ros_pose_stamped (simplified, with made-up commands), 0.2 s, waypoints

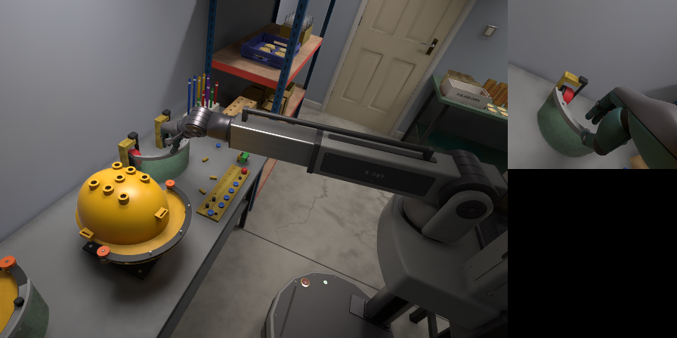R 857 24 163, 13 -9 -99, 91 -38 16, 20, tips 15 30 123, 24 65 123, 6 65 123, -9 31 78, -18 32 71. Base. Camera 395 671 782, 18 -74 -65, -91 -38 18
pose: {position: {x: 0.8566, y: 0.0238, z: 0.1634}, orientation: {x: 0.831, y: 0.551, z: 0.031, w: 0.074}}
gripper: {position: 0.0198}
thumb: {thumb_x: 0.0155, thumb_y: 0.0301, thumb_z: 0.1225}
index: {index_x: 0.0235, index_y: 0.0648, index_z: 0.1232}
middle: {middle_x: 0.0060, middle_y: 0.0650, middle_z: 0.1230}
ring: {ring_x: -0.0087, ring_y: 0.0313, ring_z: 0.0783}
little: {little_x: -0.0183, little_y: 0.0319, little_z: 0.0706}
base: {forward: 0.0000, left: 0.0000, turn_left: 0.000}

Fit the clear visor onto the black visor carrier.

pose: {position: {x: 0.8579, y: 0.0217, z: 0.1629}, orientation: {x: 0.838, y: 0.540, z: 0.027, w: 0.078}}
gripper: {position: 0.0197}
thumb: {thumb_x: 0.0153, thumb_y: 0.0302, thumb_z: 0.1226}
index: {index_x: 0.0236, index_y: 0.0648, index_z: 0.1231}
middle: {middle_x: 0.0060, middle_y: 0.0649, middle_z: 0.1230}
ring: {ring_x: -0.0086, ring_y: 0.0318, ring_z: 0.0778}
little: {little_x: -0.0177, little_y: 0.0321, little_z: 0.0710}
base: {forward: 0.0000, left: -0.0002, turn_left: 0.000}
